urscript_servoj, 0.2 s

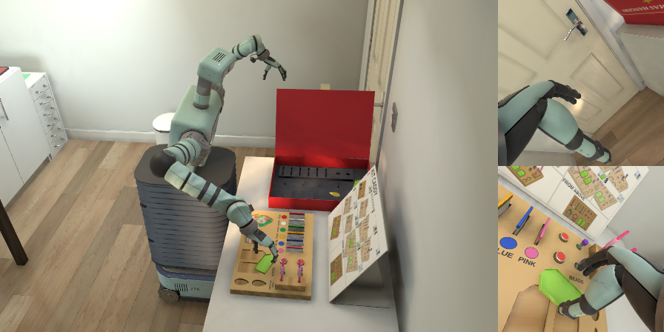R joints 65 126 -81 108 93 -30 48, 422 -588 70, 0 0 -100, 91 -42 0, 57, tips 13 4 104, 17 74 105, 3 74 105. L joints -23 83 76 124 131 -110 61, 360 432 247, 0 0 -100, -100 0 0, 81, tips 13 11 103, 18 -89 104, 4 -89 105. Torso joints 146. Base. Camera 566 -1686 1266, -13 80 -59, 99 14 -4
servoj([1.1358, 2.1934, -1.4174, 1.8934, 1.6228, -0.5272, 0.8302]) # right
rq_move(74) # right
set_thumb([0.013, 0.004, 0.104]) # right
set_index([0.017, 0.074, 0.105]) # right
set_middle([0.003, 0.074, 0.105]) # right
servoj([-0.3986, 1.4551, 1.3340, 2.1727, 2.2875, -1.9254, 1.0609]) # left
rq_move(0) # left
set_thumb([0.013, 0.011, 0.103]) # left
set_index([0.018, -0.089, 0.104]) # left
set_middle([0.004, -0.089, 0.105]) # left
set_torso([0.146])
set_base([0.000, 0.000, 0.0000])

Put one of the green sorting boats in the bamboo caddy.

servoj([1.1080, 2.1631, -1.4404, 1.8928, 1.5116, -0.4816, 0.9189]) # right
set_thumb([0.012, 0.005, 0.105]) # right
set_index([0.017, 0.073, 0.105]) # right
set_middle([0.003, 0.075, 0.105]) # right
set_index([0.017, -0.090, 0.104]) # left
set_base([0.000, 0.000, 0.0001])
